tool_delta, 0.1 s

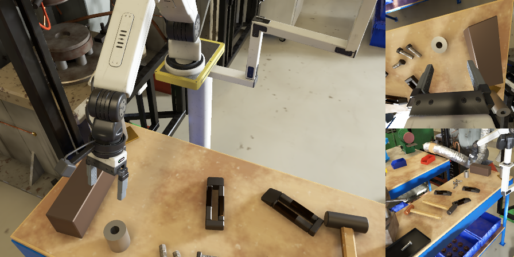R -191 572 399, -15 95 -29, -88 0 48, 68. Camera 726, -1 71 70, 100 2 0

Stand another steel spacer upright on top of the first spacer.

R525475530501501496500
